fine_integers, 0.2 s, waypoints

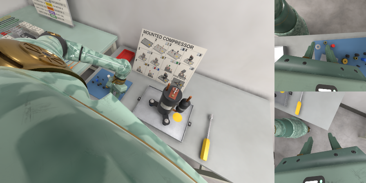R 340 -499 314, 20 26 -95, 77 -64 -1, 52. L 212 369 79, -53 1 -85, 3 100 0, 36. Base. Head 44 59. Camera 93 47 665, 37 36 -86, 69 -72 0
34007,-49855,31447,-26820,-12505,-4353,5203,21217,36898,7933,-420,-25817,-56,3601,0,0,0,7683,10303

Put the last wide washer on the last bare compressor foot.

34017,-49854,31442,-26822,-12505,-4349,5203,21091,36768,7533,-81,-25818,41,3601,24,4,-4,7658,10294
